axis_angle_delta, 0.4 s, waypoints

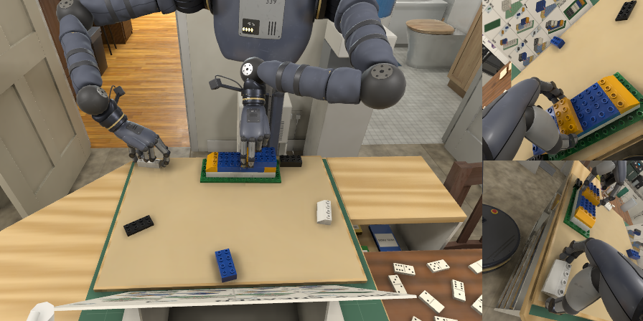R 405 -263 29, 0 1 -100, -8 100 1, 71, tips 15 4 124, 24 90 125, 6 90 125, -10 40 66, -21 39 60. L 375 16 74, 0 0 -100, -98 -21 1, 57, tips 14 -10 124, 23 -82 125, 6 -82 124, -10 -43 56, -22 -42 50. Base. Camera 1032 123 618, -75 -14 -65, -20 98 2

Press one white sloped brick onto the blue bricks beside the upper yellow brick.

right position: 0.0 0.0 0.1; gripper: 6.1; thumb: 0.0 0.7 0.0; index: 0.0 -0.6 0.0; middle: 0.0 -0.4 0.0; ring: 0.0 0.0 0.0; little: 0.0 0.0 0.0
left position: 0.0 -0.1 -0.1; rotation: -0.20 0.60 -0.78 0.2; gripper: 4.2; thumb: 0.2 -2.2 -0.3; index: 0.0 1.0 0.0; middle: 0.0 1.0 -0.1; ring: 0.0 0.1 0.0; little: 0.1 0.1 0.0
base: 0.0 0.0 0.0
